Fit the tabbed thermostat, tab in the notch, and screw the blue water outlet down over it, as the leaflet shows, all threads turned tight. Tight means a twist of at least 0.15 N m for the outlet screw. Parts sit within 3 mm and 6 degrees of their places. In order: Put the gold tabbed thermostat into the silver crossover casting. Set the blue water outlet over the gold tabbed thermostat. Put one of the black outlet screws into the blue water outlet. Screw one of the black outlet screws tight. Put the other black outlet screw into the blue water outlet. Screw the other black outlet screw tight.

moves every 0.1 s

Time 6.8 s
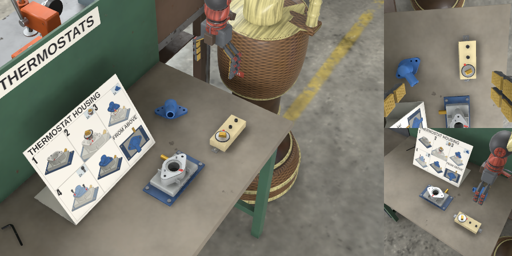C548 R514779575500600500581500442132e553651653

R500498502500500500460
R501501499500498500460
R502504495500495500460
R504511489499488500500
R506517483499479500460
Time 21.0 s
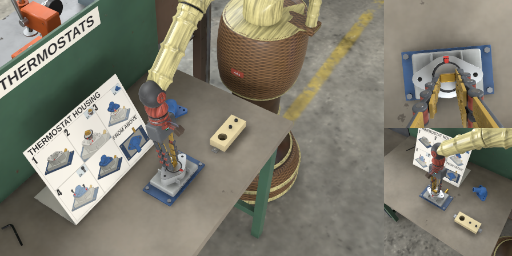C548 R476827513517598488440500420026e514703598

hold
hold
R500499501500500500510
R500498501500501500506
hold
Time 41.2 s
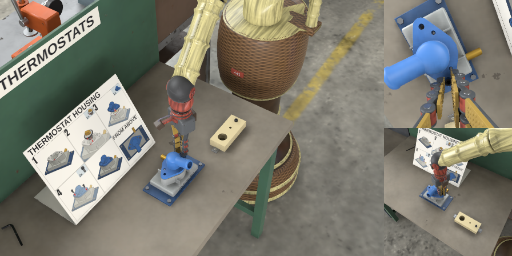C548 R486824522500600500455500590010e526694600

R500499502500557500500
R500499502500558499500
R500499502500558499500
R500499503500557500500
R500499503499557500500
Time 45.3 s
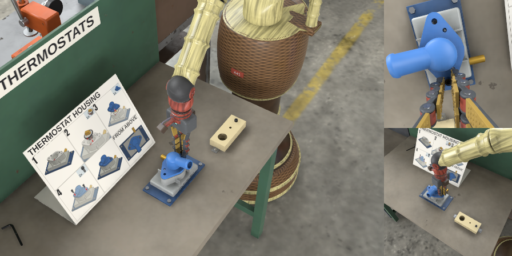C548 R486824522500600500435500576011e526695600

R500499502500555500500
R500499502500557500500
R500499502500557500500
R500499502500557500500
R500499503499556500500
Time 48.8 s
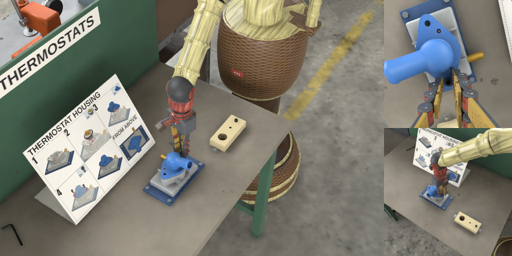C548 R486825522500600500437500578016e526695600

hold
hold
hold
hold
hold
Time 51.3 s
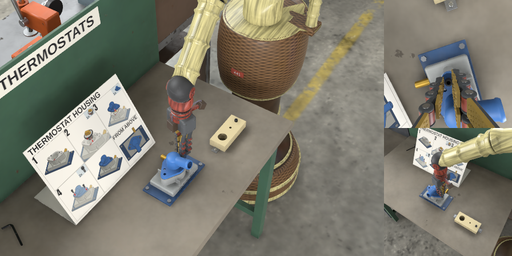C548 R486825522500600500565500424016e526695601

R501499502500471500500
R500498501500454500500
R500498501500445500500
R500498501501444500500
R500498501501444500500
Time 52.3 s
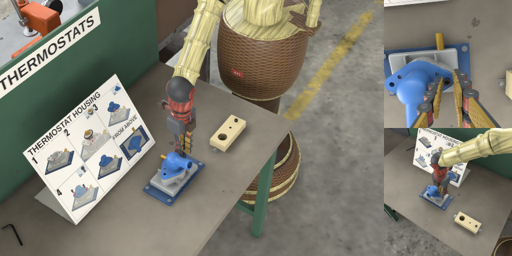C548 R486825522500600500552500586017e526696600

R500498501500444500500
R500498501500443500500
R500498502500443500500
R500498502500444500483
R500498501499444500500
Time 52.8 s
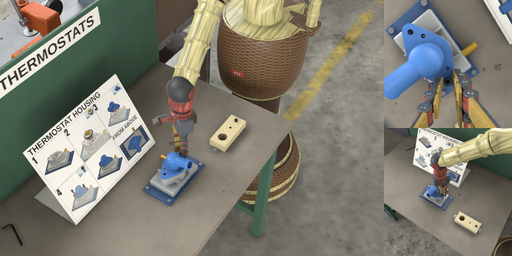C548 R486825522500600500463500593017e526696600

R500498501499447500500
R500498502500469500500
R500498502500496500500
R500499501500525500500
R500499501500545500500
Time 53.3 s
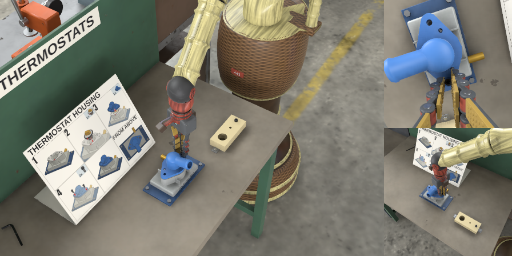C548 R486825522500600500442500581010e526696601

R500498501500555500500
R499498502500557500500
R499498502499557500500
R499498502499556500500
R499499503500556500500
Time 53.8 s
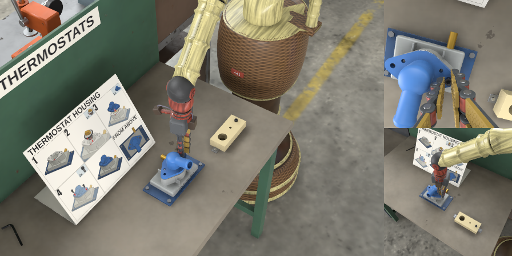C548 R486825522500600499539501592010e526696601

R500499503500557499500
R500499503500557499500
R500499503500557500500
R500499503500556500500
R501499503500556500500
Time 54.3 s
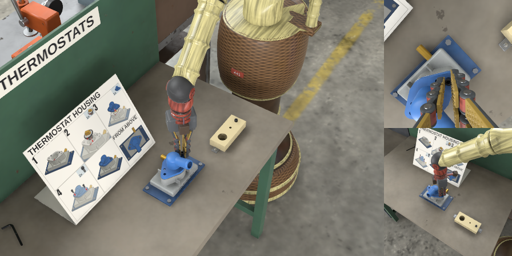C548 R485825522500600499599501514010e526696601

R501499503500557499500
R501499503500557499500
R501499503500557499500
R501499503500553499510
R501499503500534499507
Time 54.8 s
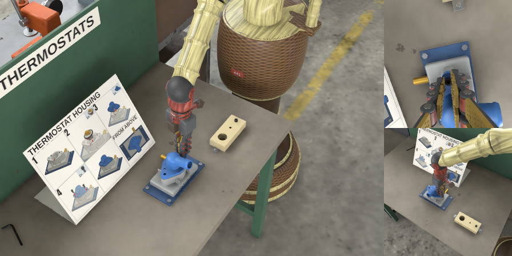C548 R485825522500600500572500431010e526696601

R501499503500513500500
R501499502500499500500
R501499502500490500500
R500498501500472500500
R500498501500454500500
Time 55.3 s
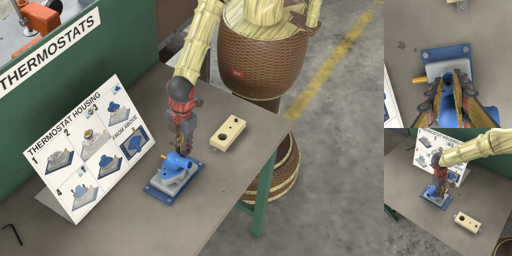C548 R486825523500600500582500443017e526696601

R500498501500445500500
R500498501500444500500
R500498501500444500500
R500498501500443500500
R500498501500443500500
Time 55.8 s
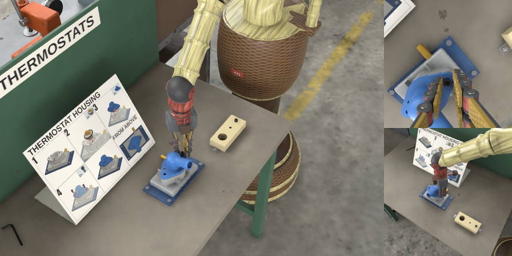C548 R486825522500600500595500530017e526696601

R500498501500443500500
R500498502500444501500
R500498502500444501500
R501498502500443500500
R500498501500443500500
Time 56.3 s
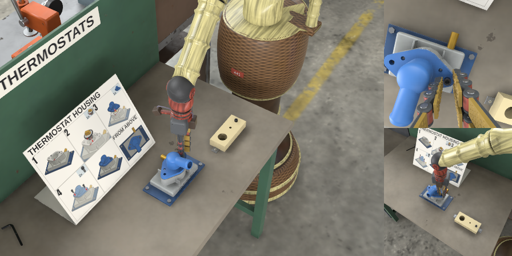C548 R486825522500600500513500599017e526696601

R500499501500444500500
R500499501500444500483
R500498502500443500500
R500498502500447500500
R501498502500466500500
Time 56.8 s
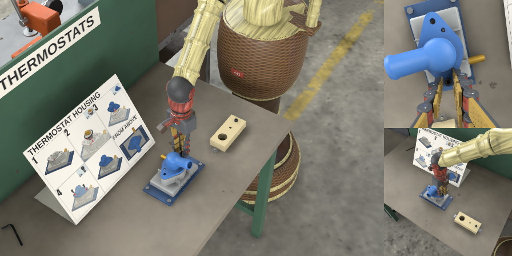C548 R486825522500600500426500567016e526696601

R501498501500487500500
R500498501
hold
hold
hold
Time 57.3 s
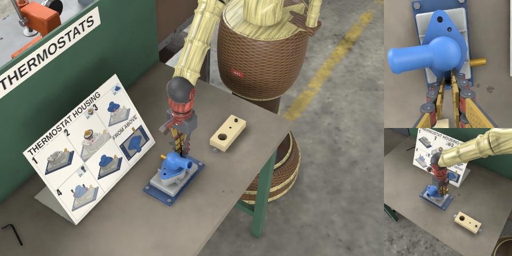C548 R486825522500600500423500563011e526696600

R500498501499523500500
R500498501499546500500
R499498501499557500500
R499498501500557500500
R499498502500557500500
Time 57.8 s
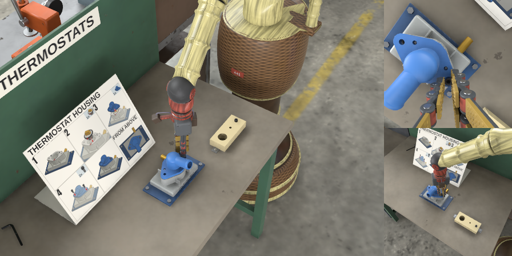C548 R486825522500600500495500600010e526696600

R499498502499558500500
R499498502499558500500
R499498503500557500500
R499498503500557499500
R500498503500558499500
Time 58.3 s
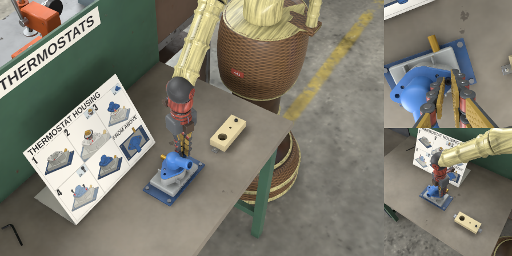C548 R486825522500600500578500563010e526696601

R500498504500558500500
R500499504500557500500
R501499504500557500500
R501499503500558499500
R501499503500558499500
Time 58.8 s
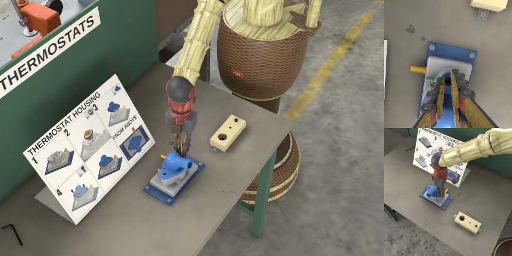C548 R485825522500600499593500464010e526696601

R501499503500554499510
R501499503500535499507
hold
R501499502501499500500
R501499502501490500500
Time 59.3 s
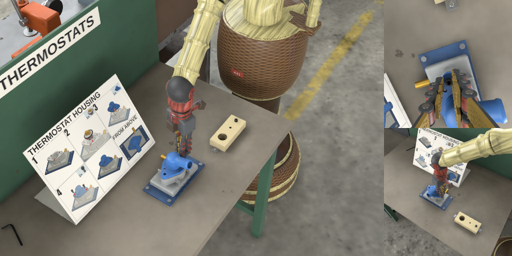C548 R486825523500600500565500424016e526696601

R501499501500472500500
R500498501500454500500
R500498501500445500500
R500498501500443500500
R500498501500443500500
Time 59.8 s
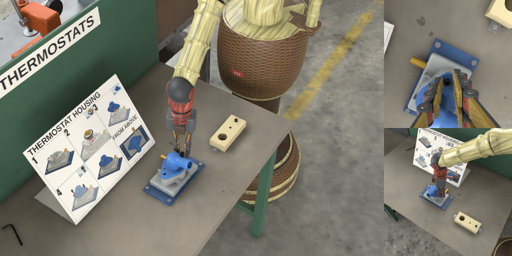C548 R486825522500600500599500490017e526696601

R500498502500444500500
R500498502500444500500
R500498501500443500500
R500498501500443500500
R500498501500444500500
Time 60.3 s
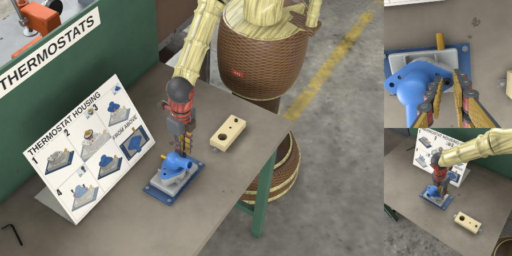C548 R486825522500600500560500580017e526696601

R500498502500444500500
R500498502500443500500
R500498502500443500500
R500498501500443500483
R501498501500444500500
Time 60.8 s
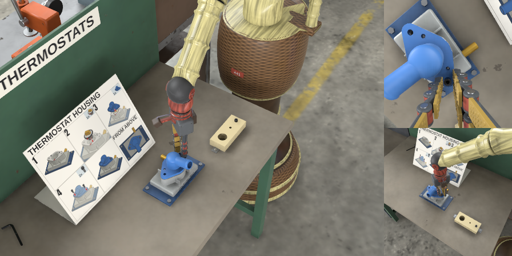C548 R486825522500600500454500589017e526697601

R501498501500448500500
R500498501499469500500
R500498502499496500500
R500498501500525500500
R500498501500545500500
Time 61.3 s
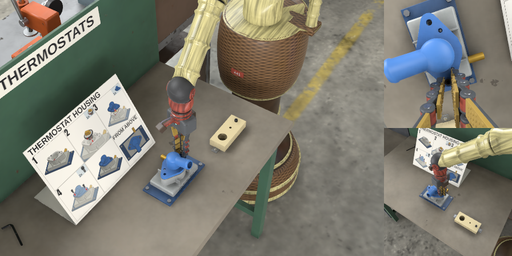C548 R486825522500600500442500581010e526696601

R500498501500555500500
R499498502499557500500
R499498502499557500500
R499498502500556500500
R500498502500556499500
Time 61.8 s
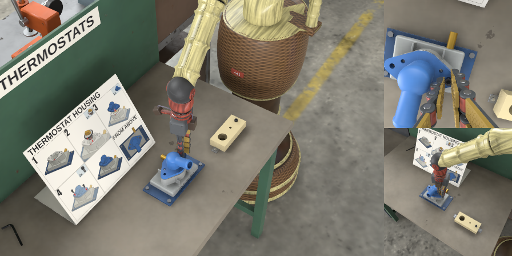C548 R486825522500600500539500592010e526696601

R500498503500557500500
R500498503500557500500
R500499503500556500500
R500499503500556499500
R500499503500557499500
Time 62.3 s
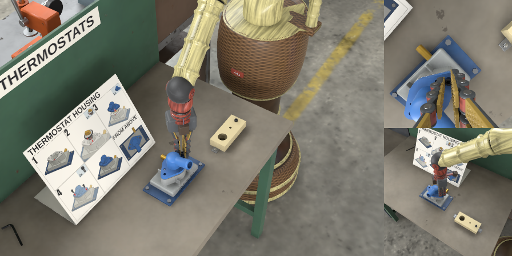C548 R485825522500600500599500514010e526696601

R501499503500557500500
R501499503500557500500
R501499503500556499500
R501499503500553499510
R501499503500535500507
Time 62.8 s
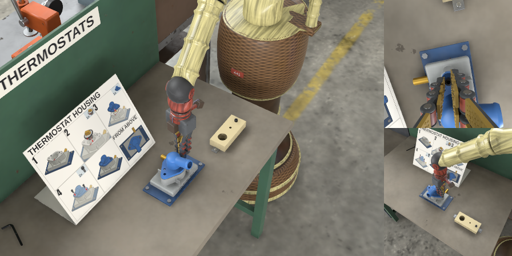C548 R485825522500600500567500426010e526696601

hold
R501499502500499500500
R501499502500490499500
R500498501500472500500
R500498501500454500500
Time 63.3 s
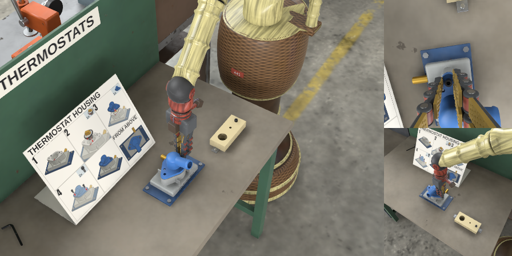C548 R486825522500600500582500442017e526696601

R501498501500445500500
R500498501500443500500
R500498501500443500500
R500498501500444500500
R500498501500444500500
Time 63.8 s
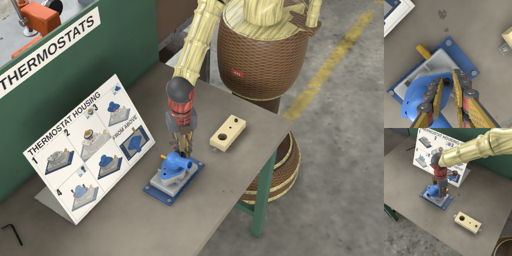C548 R486825522500600500592500540017e526697601

R500498501500443500500
R500498502500443500500
R500498502500443501500
R500498502500444501500
R500498501500444500500
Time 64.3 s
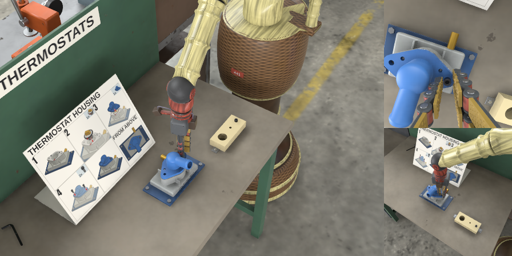C548 R486825522500600500524500597017e527696601

R500498501500443500500
R500498501500443500483
R500498502500443500500
R500498502500447500500
R500498502500467500500
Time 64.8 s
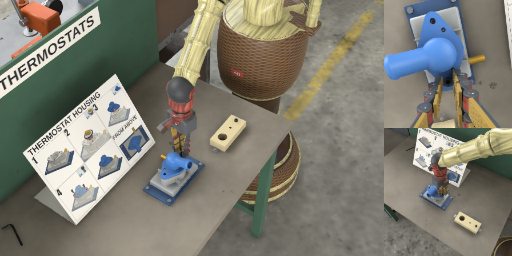C548 R486825522500600500425500567017e526696601

R500498501500487500500
hold
hold
hold
hold
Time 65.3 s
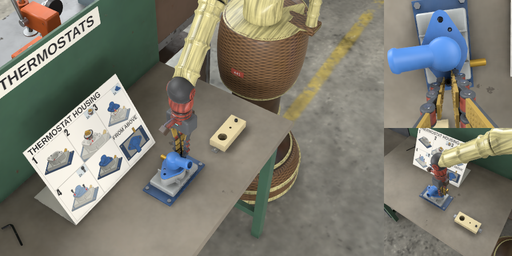C548 R486825522500600500422500563010e527697601

R500498501499523500500
R500498501499547500500
R500499501499557500500
R499499501500557500500
R499498502500557499500
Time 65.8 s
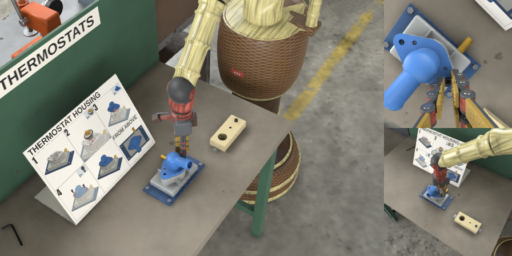C548 R486825522500600500495500600010e527697601

R499498502500558499500
R499498502500558500500
R499499503500558500500
R500499503500557500500
R500499503500557500500
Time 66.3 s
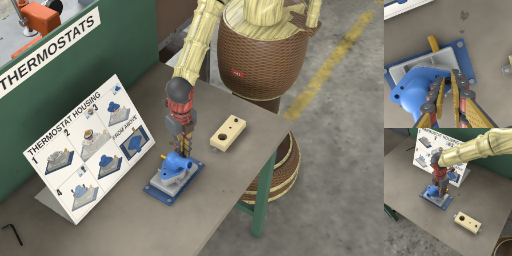C548 R486825522500600500584500555010e526697601

R500499503500557500500
R500499504500558500500
R500499504500558500500
R501499504500558499500
R501499504500557499500
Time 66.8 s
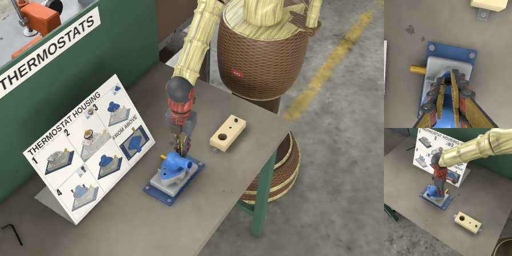C548 R485825522500600499589500455010e526696601

R501499503500553499510
R501499503501535500507
Re497502493
R501499502500499500500
R501499502500490499500
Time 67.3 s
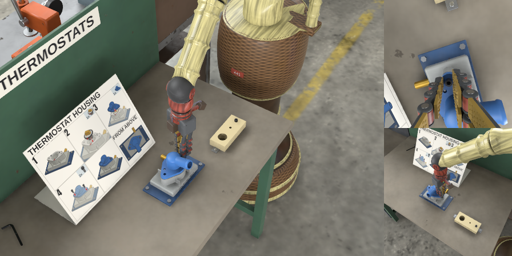C548 R486825523500600500564500423016e526696601

R500498501500472500500
R500498501500455500500
R501498501500445500500
R500498501500443500500
R500498501500443500500
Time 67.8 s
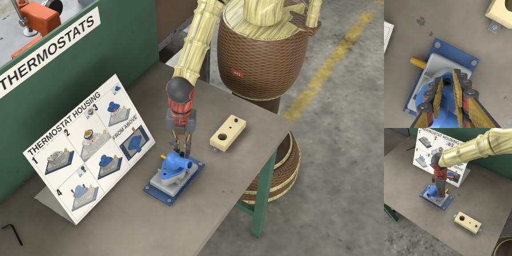C548 R486825522500600500599500490017e526696601

R500498501500444500500
R500499501500444500500
R500498501500443500500
R500498502500443500500
R500498502500444501500
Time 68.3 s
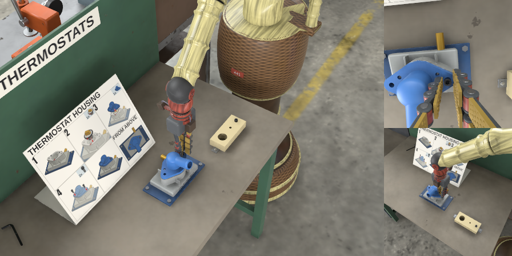C548 R486825522500600500552500586017e526696600

R500498502500444501500
R500498501500443500500
R500498501500443500500
R500499502500443500483
R501498502500444500500
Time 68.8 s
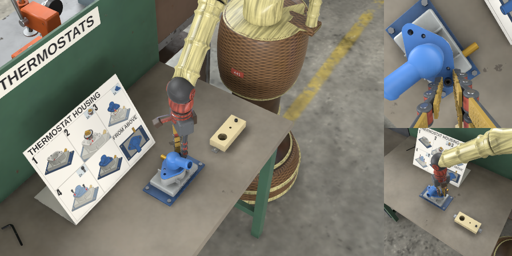C548 R486826522500600500453500589017e526696600

R501498501500448500500
R500498501500469500500
R500498502500496500500
R500499501499525500500
R500499501499545500500
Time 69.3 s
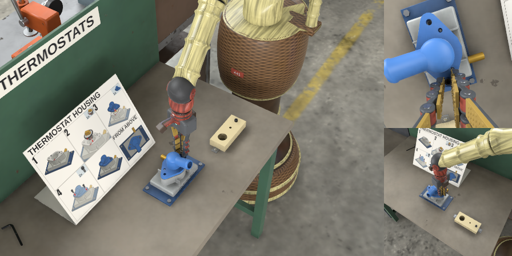C548 R486825522500600500435500576011e527696600

R499499501500555499500
R499498501500557499500
R499499502500557500500
R499499502499556500500
R499499502500556500500
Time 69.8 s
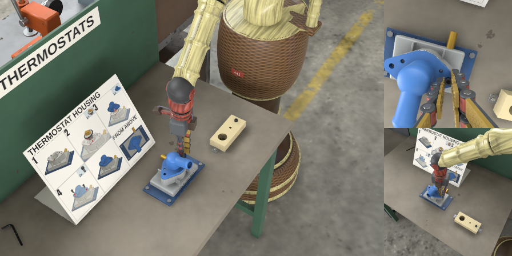C548 R486825522500600500530500596010e526696600

R500499503500557500500
R500499503500557500500
R500499503500557500500
R500499503500556499500
R500499504500556499500
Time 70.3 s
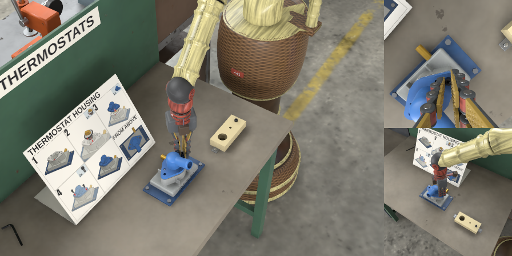C548 R485825522500600499599500514010e526696601

R501499504500557500500
R501499503500557500500
R501499503500556499500
R501499503500553499510
R501499503500535499507
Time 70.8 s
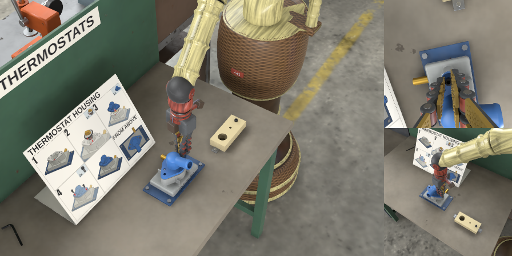C548 R485825522500600500567500426010e526696601

hold
R501499502500499500500
R501499502500490500500
R500498500500472500500
R500497500500454500500
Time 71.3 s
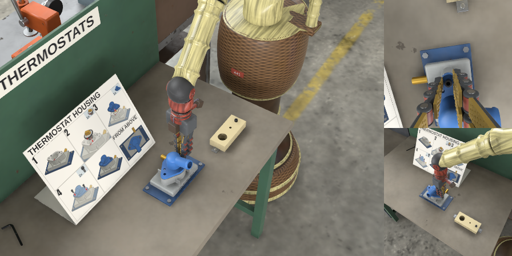C548 R486826522500600500582500442017e526696601

R500498501500445500500
R500498502500444500500
R500498502500443500500
R500498501500443500500
R500498501500443501500
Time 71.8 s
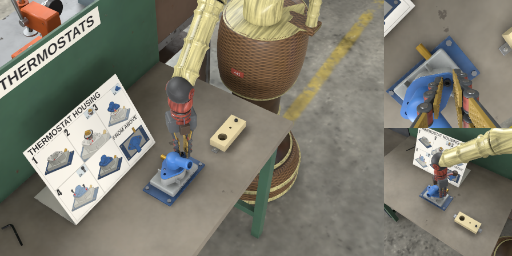C548 R486826522501600500592500540017e526696601

R500498501500444501500
R500498501500444500500
R500498501500443500500
R500498502500443500500
R500498502500443500500
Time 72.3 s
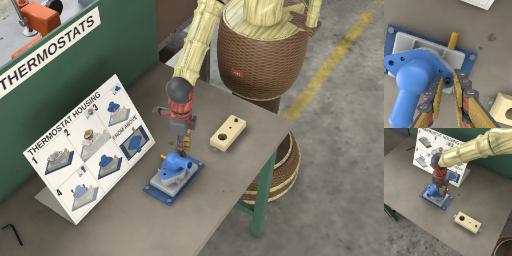C548 R486826522500600500513500599017e526697601

R500498502500444500500
R500498501500444500483
R501498501500443500500
R501498501500447500500
R500498502500466500500
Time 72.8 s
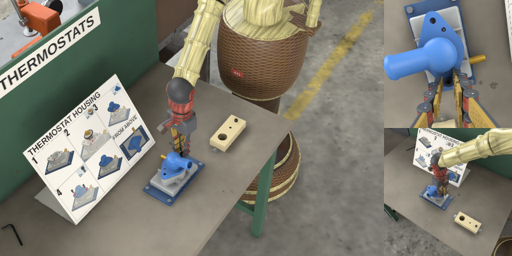C548 R486826522500600500426500567015e526697600

R500498502
R500499501499498500500
hold
hold
hold
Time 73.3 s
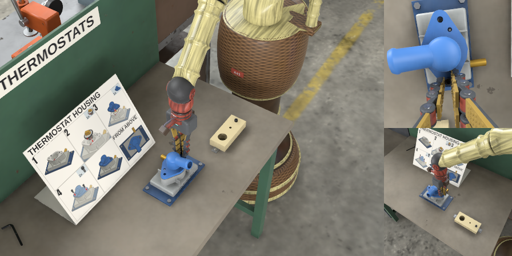C548 R486826522500600500422500563010e526697601

R500499501500523500500
R500499501500546500500
R500499501500557500500
R499499501500558500500
R499499502499558500500
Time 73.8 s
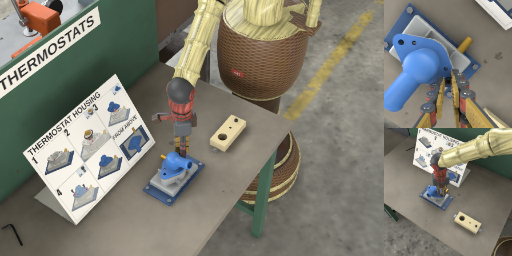C548 R486826522500600500496500600010e526697600

R499499502499557500500
R499499502500557500500
R499499503500558499500
R500499503500558499500
R500499503500557500500
